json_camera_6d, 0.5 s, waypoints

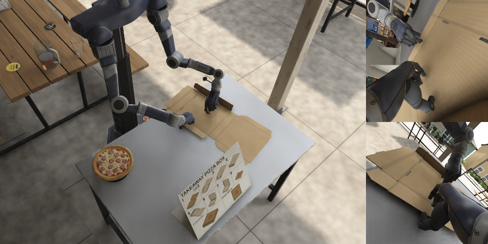R 19 11 1942, 6 52 85, 63 -68 37, 25, tips 18 20 108, 16 75 109, 6 43 74, -10 40 66, -21 39 59. L 189 -76 2016, 24 76 61, 64 -60 49, 39, tips 14 -8 115, 14 -81 115, 6 -44 74, -10 -40 66, -21 -39 60. Base. Camera 2389, 4 -62 -79
{"right": {"position": [0.019, 0.011, 1.942], "rotation": [-0.773, -0.513, 0.374, 0.631, -0.680, 0.372], "gripper": 0.025, "thumb": [0.018, 0.020, 0.108], "index": [0.016, 0.075, 0.109], "middle": [0.006, 0.043, 0.074], "ring": [-0.010, 0.040, 0.066], "little": [-0.021, 0.039, 0.059]}, "left": {"position": [0.189, -0.076, 2.016], "rotation": [-0.734, -0.268, 0.624, 0.636, -0.595, 0.492], "gripper": 0.039, "thumb": [0.014, -0.008, 0.115], "index": [0.014, -0.081, 0.115], "middle": [0.006, -0.044, 0.074], "ring": [-0.010, -0.040, 0.066], "little": [-0.021, -0.039, 0.060]}, "base": [0.000, 0.000, 0.000]}

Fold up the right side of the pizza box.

{"right": {"position": [0.035, -0.019, 1.933], "rotation": [-0.771, -0.514, 0.375, 0.615, -0.753, 0.232], "gripper": 0.010, "thumb": [0.016, 0.025, 0.105], "index": [0.017, 0.071, 0.108], "middle": [0.006, 0.044, 0.075], "ring": [-0.010, 0.041, 0.066], "little": [-0.021, 0.040, 0.059]}, "left": {"position": [0.187, -0.069, 2.026], "rotation": [-0.734, -0.280, 0.619, 0.640, -0.591, 0.491], "gripper": 0.041, "thumb": [0.017, -0.010, 0.117], "index": [0.016, -0.086, 0.117], "middle": [0.006, -0.044, 0.074], "ring": [-0.010, -0.040, 0.066], "little": [-0.021, -0.039, 0.060]}, "base": [0.000, 0.000, 0.000]}
